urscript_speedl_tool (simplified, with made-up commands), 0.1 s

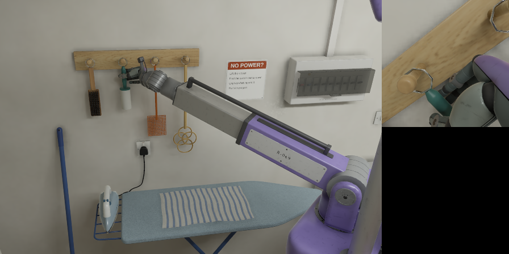R -273 414 1380, -93 22 31, 30 -5 95, 24, tips 15 26 122, 22 65 123, 4 65 123, -13 66 119, -28 62 107. Camera 1765, 1 43 90, 100 -1 0

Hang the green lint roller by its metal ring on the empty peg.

speedl(in_tool([-0.006, -0.005, -0.001, 0.00, 0.00, 0.00]), a=5)
rq_move(142)
set_thumb([0.008, -0.032, 0.002])
set_index([0.000, 0.026, -0.004])
set_middle([0.000, 0.040, -0.005])
set_ring([0.000, 0.043, 0.000])
set_little([-0.001, 0.027, -0.007])
